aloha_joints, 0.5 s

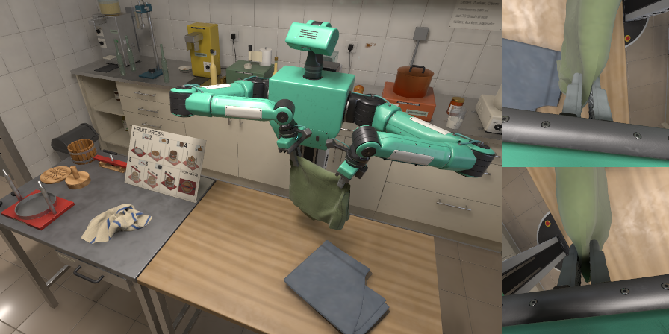R joints 102 21 -87 123 -76 72 29, 372 54 332, -7 29 -95, 95 -27 -15, 11. L joints 87 60 -73 122 -66 98 -40, 429 231 331, -22 -21 -95, -94 29 16, 9. Torso joints 689. Camera 1311 291 985, -74 -34 -58, -41 91 0
[1.527, 1.039, -1.278, 2.128, -1.157, 1.702, -0.698, 0.08, 1.779, 0.362, -1.522, 2.144, -1.334, 1.265, 0.508, 0.10, 0.689]

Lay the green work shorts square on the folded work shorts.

[1.499, 1.172, -1.244, 2.047, -1.157, 1.798, -0.947, 0.07, 1.793, 0.159, -1.526, 1.986, -1.367, 1.249, 0.611, 0.07, 0.689]
